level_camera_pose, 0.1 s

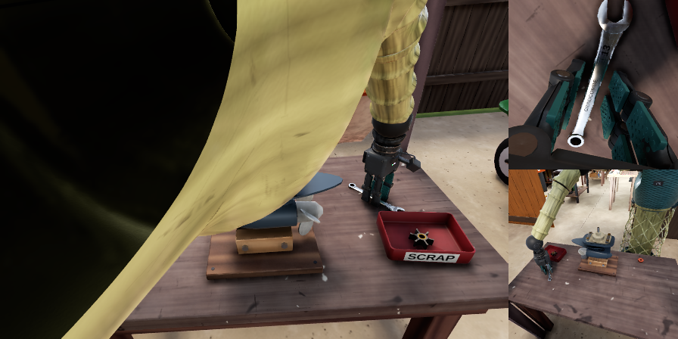R 304 535 621, 0 100 0, -79 0 -61, 30. Base. Camera 553, -4 56 83, 100 7 0
R576634405500600500421500439030 B500500500

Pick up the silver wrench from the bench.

R576634405500600500421500439021
